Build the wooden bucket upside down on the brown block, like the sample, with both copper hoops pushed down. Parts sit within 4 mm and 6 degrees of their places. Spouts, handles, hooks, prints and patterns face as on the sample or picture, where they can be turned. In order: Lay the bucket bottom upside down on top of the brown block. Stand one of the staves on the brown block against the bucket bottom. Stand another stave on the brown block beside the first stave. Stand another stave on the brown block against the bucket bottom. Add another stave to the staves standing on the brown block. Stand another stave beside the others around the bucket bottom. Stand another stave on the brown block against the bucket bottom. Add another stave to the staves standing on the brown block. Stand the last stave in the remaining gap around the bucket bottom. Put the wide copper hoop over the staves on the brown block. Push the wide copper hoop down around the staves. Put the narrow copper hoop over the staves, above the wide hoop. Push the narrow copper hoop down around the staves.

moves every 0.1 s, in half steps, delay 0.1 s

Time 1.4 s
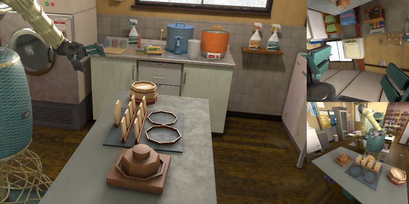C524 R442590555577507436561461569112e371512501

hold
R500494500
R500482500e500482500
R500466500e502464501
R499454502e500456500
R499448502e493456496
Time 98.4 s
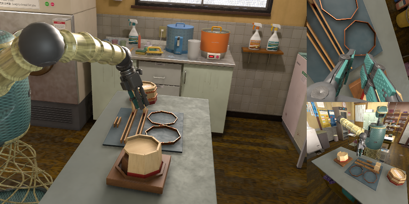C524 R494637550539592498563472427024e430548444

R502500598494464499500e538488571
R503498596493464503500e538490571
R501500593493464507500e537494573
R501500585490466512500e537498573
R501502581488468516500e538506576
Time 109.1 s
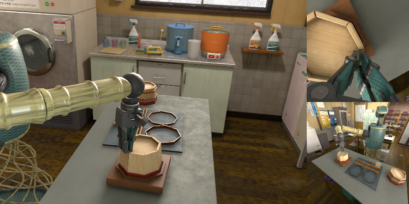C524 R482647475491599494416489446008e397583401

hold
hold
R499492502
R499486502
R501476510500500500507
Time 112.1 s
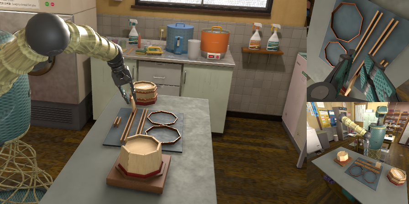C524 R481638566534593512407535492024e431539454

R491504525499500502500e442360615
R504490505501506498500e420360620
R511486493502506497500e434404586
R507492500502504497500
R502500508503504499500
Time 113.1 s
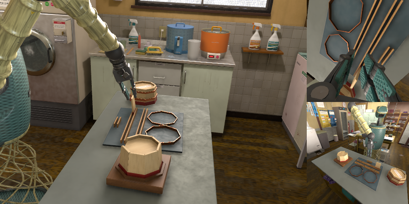C524 R481638583529595510404529502024e419508499

R494506603491514522500e505494650
R498514598489512521500e501504649
R497524583492508516500e494508633
R496530563495504508500e489506609
R499526532e489504574
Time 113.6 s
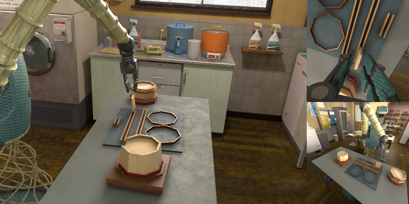C524 R480642610512599499401512511024e418509537

R502520508e490502539
R503512499e496500514
Re499500502
hold
hold
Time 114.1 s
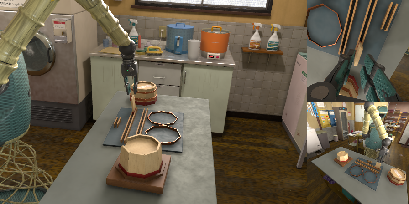C524 R480646612512599499401512511024e417509542

hold
hold
R498500499
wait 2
R502518497502502501500e498504518
R505536496e498508534
R503536499e504510528
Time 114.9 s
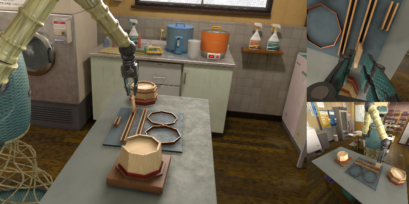C524 R480649611511599499401511512024e417509544

R503524499e507508516
hold
hold
R499500502500500500476
hold
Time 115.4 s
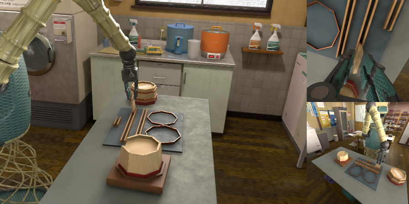C524 R481653611511599499401511512024e418511548

hold
hold
R500498500
R498492499
R498480499
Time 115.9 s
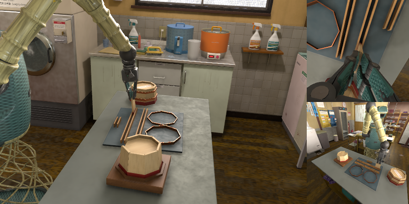C524 R481653611511599499401511512008e417511548

R496458495
R497442486501496498500
R497444460505484492500e472466435
R497460434507474485500e472464414
R497474430507470485500
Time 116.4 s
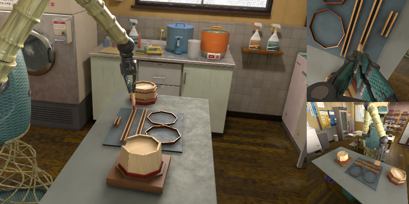C524 R480641605516599503401516504008e412505539

R497484441504468486500
R499490452501468484500
R499492457500466486500
R499490457500466486500e487490445
R500492455498468485500e485490448
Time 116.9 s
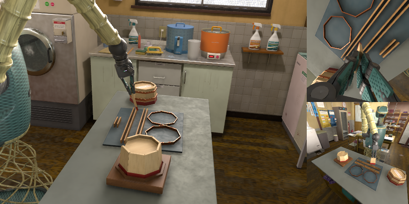C524 R480637590527595513408529474008e406499521

R499492457495468485500e481490455
R498492458494466487500
R499490457491466487500
R497490456491466487500
R497492456490468489500
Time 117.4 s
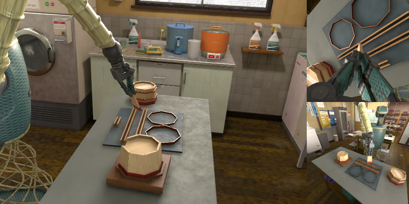C524 R480635578535592518426539445008e402497507

R497492456488468493500
R499490457487466494500e507516417
R500492455486466496500e509522411
R498492454486466496500e504524415
R497490456484466495500e502526418
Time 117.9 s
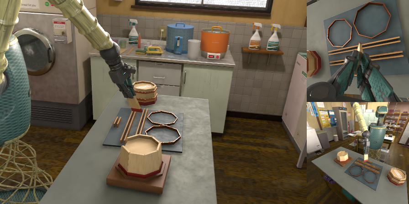C524 R479633564534592519454534418008e402501482

R497490456484466495500
R499492457486468496500
R499492457485468498500
R497490456485466498500
R497490456486466496500e493534429
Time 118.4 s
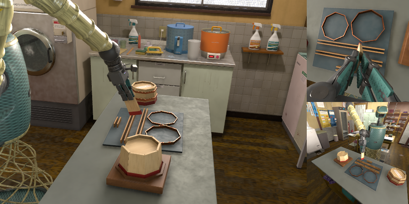C524 R479630551532593517484523404008e401509462

R498492454486466496500e492534434
R500492455485468498500e491532440
R499490457485468498500
R497490456485466498500
R497492456485466498500
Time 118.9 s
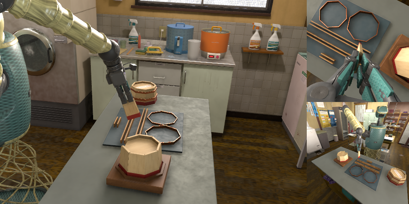C524 R478628538529595515517510402008e398518444

R499492457485466498500
R499490457484466499500e485530455
R497490456484468499500e487532457
R497492456484468499500
R497492456485466502500
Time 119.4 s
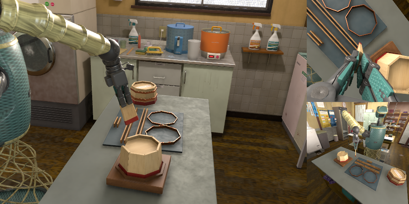C524 R478626527526596511545498411008e395525434

R499492457485466505500
R499492457486468508500
R496492457486468510500e503550457
R498490458488466511500e514580440
R499492457490466512500e518590441
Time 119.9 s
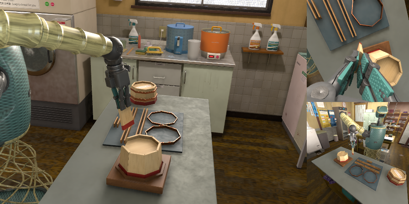C524 R477623515517598506572491431008e392534423

R499494457490466512500e519588451
R498492458493466512500e516588456
R497490456494468513500e513586461
R497492448493468515500e511582464
R497494437497468517500e506582468
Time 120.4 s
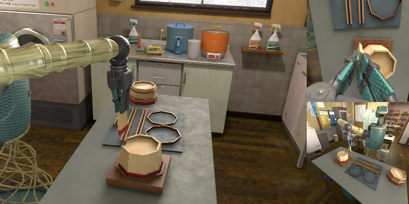C524 R477621500503600502592499461008e397564408

R496504431498470518500e496572469
R495540447499478513500e495554478
R499576471497486508500e498540485
R505584489
R509570496500498500500
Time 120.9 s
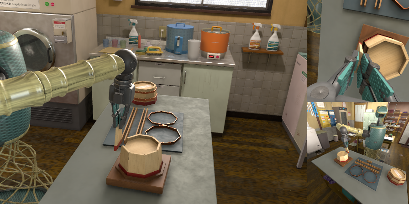C524 R477634488491600501597509478008e397578402

R510546499
R510524499
hold
hold
R499498502
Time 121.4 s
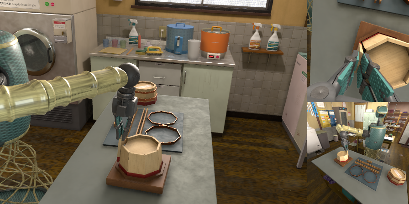C524 R478641488492600501597508479008e398580402

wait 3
R499498502
hold
hold
R503504499
R507512500499500497500
R507516500
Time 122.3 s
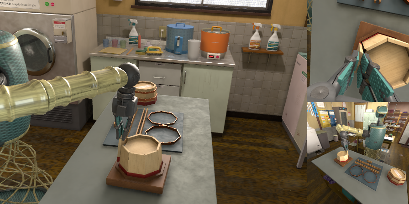C524 R479642487492600501597508478008e398580402

R506518499500500500500
R503516499
R502516501501500503500
R502512501
R502508501501500503500
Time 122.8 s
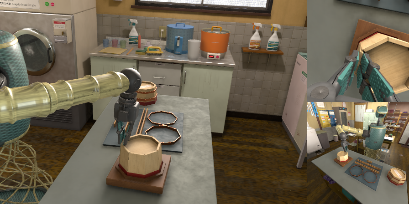C524 R480647487492600501597509479008e399580403

hold
hold
hold
hold
R499500502500500500510
R499500502500500500509
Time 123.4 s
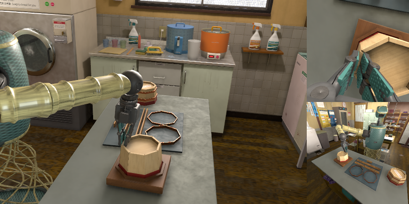C524 R480648487490600502597510479008e400580403

hold
hold
R500494500
R500488500
R504474505
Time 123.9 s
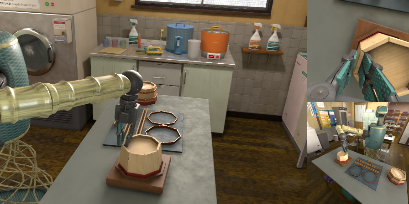C524 R480647487490600502597510479017e400580403

R510456511499500497500
R527454529498502492500e517470518
R551472551497506482500
R567492563499510476500
R569506567500514469500
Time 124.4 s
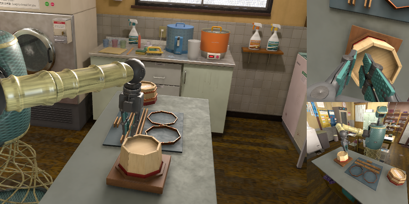C524 R489638495500600501597500475017e406569410

R568516564502514466500
R568520564504514467500e540478537
R569526567505514473500e548482544
R570530570507514481500e556482554
R570532570508514491500e566482568
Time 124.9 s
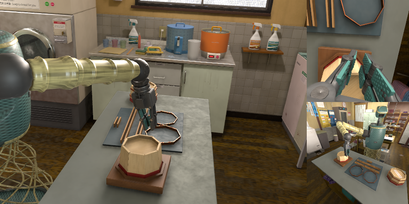C524 R508644513526597501590476462017e420562424

R570534570507514504500e575486580
R568536569507514516500e582494592
R568540569504516524500e585504601
R566540568502516527500e587516606
R563544565499514528500e583528609
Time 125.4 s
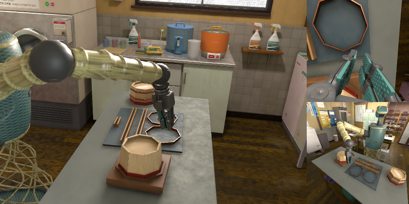C524 R527654531514599502585489449017e442561451

R553548555499510521500
R538550538500504512500
R521540520500502504500
R507526507
R502514501
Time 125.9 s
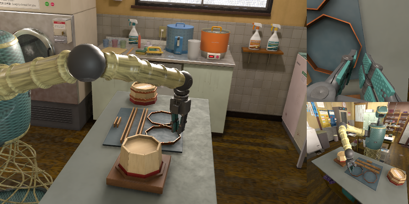C524 R538665542499600500583501444017e454567467

R497506501
hold
hold
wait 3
R498500499
hold
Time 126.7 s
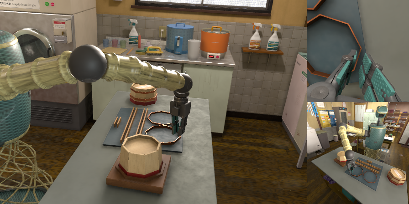C524 R538667542500600500583500443017e454568467

hold
hold
R498510499
R498522496
R496532495500502500500e505518496
